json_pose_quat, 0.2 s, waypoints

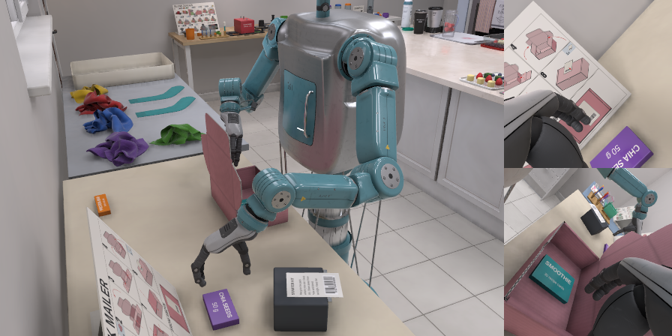R 323 -68 129, 19 3 -98, 23 97 7, 75, tips 15 4 125, 21 94 126, 4 94 125. L 526 423 100, 1 -2 -100, -99 15 -1, 82, tips 15 1 125, 21 -95 125, 4 -95 126. Base. Camera 745 1155 718, -33 -83 -44, -92 39 -3
{"right": {"position": [0.323, -0.068, 0.129], "rotation": [0.091, 0.116, 0.989, 0.026], "gripper": 0.075, "thumb": [0.015, 0.004, 0.125], "index": [0.021, 0.094, 0.126], "middle": [0.004, 0.094, 0.125]}, "left": {"position": [0.526, 0.423, 0.100], "rotation": [0.004, 0.653, -0.757, 0.009], "gripper": 0.082, "thumb": [0.015, 0.001, 0.125], "index": [0.021, -0.095, 0.125], "middle": [0.004, -0.095, 0.126]}, "base": [0.000, 0.000, 0.000]}

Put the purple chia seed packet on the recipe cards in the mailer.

{"right": {"position": [0.327, -0.125, 0.133], "rotation": [0.082, 0.170, 0.981, 0.036], "gripper": 0.078, "thumb": [0.015, 0.000, 0.125], "middle": [0.004, 0.093, 0.125]}, "left": {"position": [0.538, 0.437, 0.094], "rotation": [0.002, 0.679, -0.734, -0.001], "index": [0.021, -0.096, 0.125], "middle": [0.004, -0.096, 0.126]}}
